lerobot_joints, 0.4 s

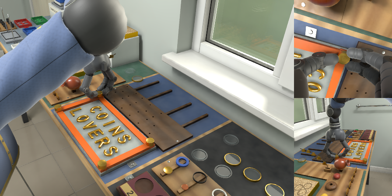R joints 125 -4 -92 109 -73 31 162, 474 274 18, -1 0 -100, 70 71 0, 15, tips 0 -20 158, 15 16 160, -15 18 161. Torso joints 340. Base. Camera 596 -680 623, 6 83 -55, 100 -6 2
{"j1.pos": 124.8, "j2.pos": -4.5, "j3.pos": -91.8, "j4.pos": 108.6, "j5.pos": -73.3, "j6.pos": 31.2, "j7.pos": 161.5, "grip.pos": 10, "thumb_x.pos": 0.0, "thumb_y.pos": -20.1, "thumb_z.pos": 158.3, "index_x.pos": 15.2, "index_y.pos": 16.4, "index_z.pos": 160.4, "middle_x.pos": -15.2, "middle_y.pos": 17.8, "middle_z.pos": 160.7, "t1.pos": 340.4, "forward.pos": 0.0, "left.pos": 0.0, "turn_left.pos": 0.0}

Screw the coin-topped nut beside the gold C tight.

{"j1.pos": 128.0, "j2.pos": -4.6, "j3.pos": -95.1, "j4.pos": 109.0, "j5.pos": -68.3, "j6.pos": 33.0, "j7.pos": 140.8, "grip.pos": 16, "thumb_x.pos": 0.0, "thumb_y.pos": -25.5, "thumb_z.pos": 158.4, "index_x.pos": 15.2, "index_y.pos": 21.6, "index_z.pos": 160.4, "middle_x.pos": -15.2, "middle_y.pos": 22.7, "middle_z.pos": 160.7, "t1.pos": 341.6, "forward.pos": 0.0, "left.pos": 0.0, "turn_left.pos": 0.0}
